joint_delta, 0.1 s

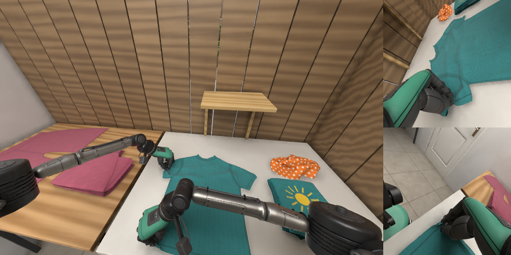R joints 60 13 -87 101 74 -59 -31, 266 160 817, -1 0 -100, -38 92 0, 0, tips 15 37 126, 21 52 126, 1 52 127, -12 47 122, -28 49 109. L joints 71 51 -83 78 105 -47 -49, 554 211 816, 0 1 -100, -46 89 1, 0, tips 14 -38 125, 21 -50 126, 4 -50 124, -12 -47 121, -28 -49 109. Torso joints 267. Base. Camera 134 13 1342, 83 13 -54, 15 -99 -2

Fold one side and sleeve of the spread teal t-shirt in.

R498500499495501502496500t505544476i497477488m504487493r500500500l500501500 L496497500494502501494500t506459477i498522489m501510495r500500500l500500500 B500500500
